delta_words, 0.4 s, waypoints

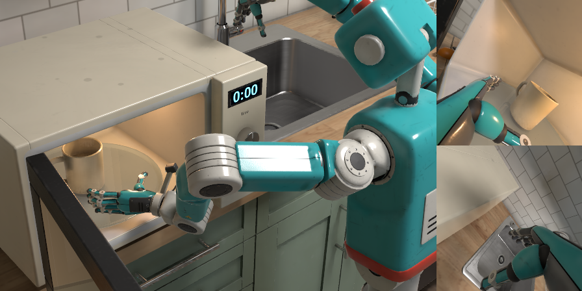R 66 547 1342, 0 100 0, -65 0 76, 63, tips 10 -8 81, 14 69 82, 3 70 83, -8 70 80, -19 69 68. L -182 744 1089, -53 -3 85, 85 -1 53, 63, tips 9 22 71, 14 -87 70, 3 -88 71, -8 -89 68, -21 -84 54. Camera 847, 0 52 85, 100 -1 0

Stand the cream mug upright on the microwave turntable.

R near 1 tipaway 0 L right 46 up 4 near 26 tipaway 6 ccw 6 tipleft 1t501502499i500499499m500500500r500500500l499500499
